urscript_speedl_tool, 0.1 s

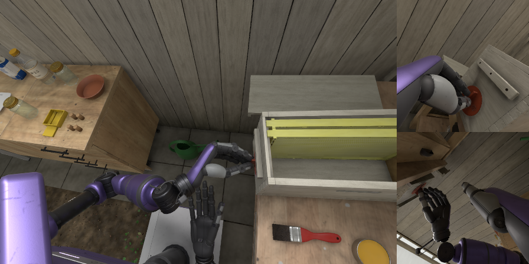R -132 894 -3, -16 -93 34, 15 31 94, 49, tips 97 182 130, 46 246 176, 8 269 179, -31 253 170, -69 211 155. L 81 729 200, 96 26 -4, -7 8 -99, 0, tips 27 -68 217, 37 -96 219, 7 -91 218, -22 -90 213, -48 -94 191. Camera 1684, -14 90 42, 99 15 0

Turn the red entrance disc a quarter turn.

speedl(in_tool([0.000, 0.000, 0.000, 0.00, 0.00, 0.00]), a=5) # right
rq_move(180) # right
set_thumb([0.000, 0.000, 0.000]) # right
set_index([0.000, 0.000, 0.000]) # right
set_middle([0.000, 0.000, 0.000]) # right
set_ring([0.000, 0.000, 0.000]) # right
set_little([0.000, 0.000, 0.000]) # right
speedl(in_tool([0.000, 0.000, 0.000, 0.16, -0.01, 0.65]), a=5) # left
rq_move(255) # left
set_thumb([0.011, -0.065, -0.027]) # left
set_index([-0.008, 0.047, -0.016]) # left
set_middle([0.000, 0.022, -0.007]) # left
set_ring([0.000, 0.000, 0.000]) # left
set_little([0.000, 0.000, 0.000]) # left
